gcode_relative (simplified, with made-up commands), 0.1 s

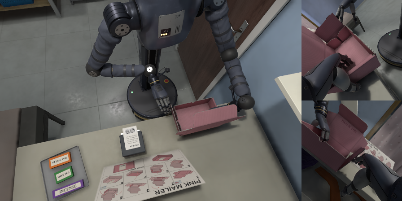R 364 -90 873, 57 3 -82, 82 5 58, 96, tips 15 -11 123, 20 101 126, 4 105 125, -13 105 121, -28 103 103. L 509 153 838, 2 2 -100, 18 98 3, 68, tips 15 -5 124, 21 -88 125, 4 -88 125, -13 -83 122, -28 -85 109. Base. Camera 634 -320 1739, -35 17 -92, 36 93 4

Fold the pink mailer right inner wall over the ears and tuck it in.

T1 G91 G1 X4.4 Y0.3 Z9.1 A-0.3 B3.1 C2.2 S96.0
T1 M100 (index) 1.4 2.0 -0.1
T2 G91 G1 X0.0 Y0.0 Z0.0 A0.0 B0.0 C0.0 S67.4
